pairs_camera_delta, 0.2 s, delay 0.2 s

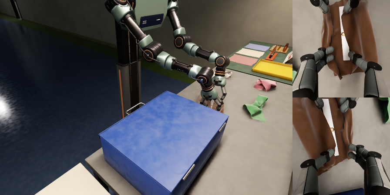R 386 61 1004, 38 74 56, 80 5 -60, 36, tips 0 -27 146, 12 26 147, -12 26 147. L 439 10 1095, -11 97 21, -82 -21 53, 35, tips 0 26 145, 12 -26 146, -12 -26 147. Base. Camera 1458, 0 -84 -54

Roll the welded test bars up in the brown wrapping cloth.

R: position x=-9 y=+1 z=+4 rotation rx=+0.8 ry=-1.0 rz=+0.8 grip=+4 thumb thumb_x=+0 thumb_y=-4 thumb_z=+0 index index_x=+0 index_y=+0 index_z=+0 middle middle_x=+0 middle_y=+0 middle_z=+0 | L: position x=-11 y=+0 z=+4 rotation rx=+0.5 ry=-0.5 rz=+1.7 grip=+3 thumb thumb_x=+0 thumb_y=+3 thumb_z=+1 index index_x=+0 index_y=+0 index_z=+0 middle middle_x=+0 middle_y=+0 middle_z=+0
